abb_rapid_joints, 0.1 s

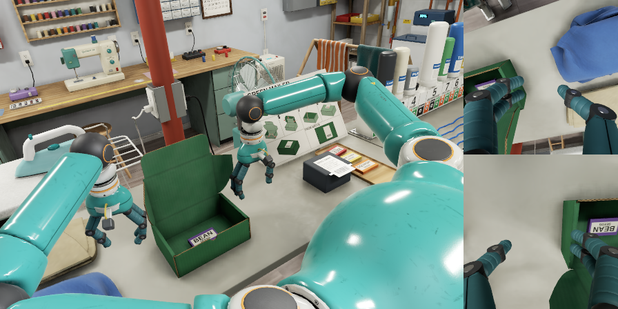R joints 118 67 -81 108 103 -85 -13, 483 -149 124, 0 2 -100, 17 99 2, 88, tips 0 -53 145, 12 52 147, -12 52 147. L joints 105 74 -58 103 96 -97 -65, 523 233 174, 10 -3 -99, 50 87 3, 50, tips 0 34 146, 12 -33 146, -12 -32 146. Torso joints 394. Base. Camera -72 392 674, 66 -56 -49, -68 -73 -9
T_ROB_R: MoveAbsJ [118.3,66.6,-81.1,108.0,103.1,-85.2,-13.4], vmax, fine, tool0;
T_ROB_R: g_MoveTo 88.3;
T_ROB_R: Set_thumb [0.0,-53.0,145.5];
T_ROB_R: Set_index [11.5,52.3,147.1];
T_ROB_R: Set_middle [-11.5,52.4,146.9];
T_ROB_L: MoveAbsJ [104.9,74.4,-58.2,103.4,96.4,-97.0,-65.3], vmax, fine, tool0;
T_ROB_L: g_MoveTo 49.6;
T_ROB_L: Set_thumb [0.0,34.1,145.7];
T_ROB_L: Set_index [11.5,-32.8,146.4];
T_ROB_L: Set_middle [-11.5,-32.4,146.5];
Set_torso [394.2];
Set_base [0.0,0.0,0.0];

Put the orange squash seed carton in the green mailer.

T_ROB_R: MoveAbsJ [117.1,74.6,-82.0,112.1,103.7,-84.7,-17.2], vmax, fine, tool0;
T_ROB_R: g_MoveTo 87.8;
T_ROB_R: Set_thumb [0.0,-52.9,145.5];
T_ROB_R: Set_index [11.5,51.9,147.1];
T_ROB_R: Set_middle [-11.5,52.0,147.0];
T_ROB_L: MoveAbsJ [104.5,74.3,-58.4,103.4,96.2,-96.8,-65.3], vmax, fine, tool0;
T_ROB_L: g_MoveTo 50.1;
T_ROB_L: Set_thumb [0.0,34.4,145.8];
T_ROB_L: Set_index [11.5,-33.4,146.5];
T_ROB_L: Set_middle [-11.5,-32.8,146.5];
Set_torso [395.9];
Set_base [0.0,0.2,0.0];
